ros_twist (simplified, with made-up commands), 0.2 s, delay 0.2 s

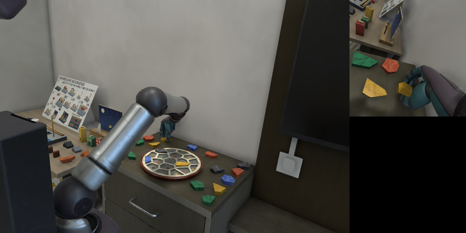R 699 83 18, 0 0 -100, 60 80 0, 30, tips 15 24 124, 24 69 125, 6 69 125, -10 40 64, -21 39 58. Base. Camera -351 -512 548, 84 44 -32, 48 -87 6

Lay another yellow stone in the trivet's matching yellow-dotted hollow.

twist: {linear: {x: 0.003, y: -0.008, z: 0.053}, angular: {x: 0.00, y: 0.00, z: 0.00}}
gripper: {position: 0.015}
thumb: {thumb_x: 0.000, thumb_y: 0.000, thumb_z: 0.000}
index: {index_x: 0.000, index_y: -0.005, index_z: -0.001}
middle: {middle_x: 0.001, middle_y: -0.007, middle_z: 0.001}
ring: {ring_x: 0.000, ring_y: 0.000, ring_z: -0.008}
little: {little_x: -0.001, little_y: 0.003, little_z: -0.006}
cmd_vel: {linear: {x: 0.000, y: 0.000}, angular: {z: 0.00}}
